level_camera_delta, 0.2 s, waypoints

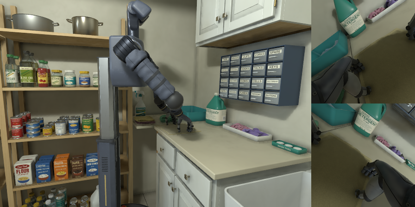R 208 362 1252, -3 99 10, 94 -1 35, 54, tips 15 12 124, 21 82 125, 4 81 125, -13 82 122, -28 84 109. L 134 364 1450, 4 99 -10, -94 0 -35, 54, tips 15 -12 124, 21 -81 125, 4 -81 125, -13 -82 122, -27 -84 110. Base. Camera 1286, 0 13 99, 100 -1 0

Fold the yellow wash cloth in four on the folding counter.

R500501501t500500500i500500500r500500500l500500500 L500502500500500501501t500500500i500500500m500498502r500500500 B500500500
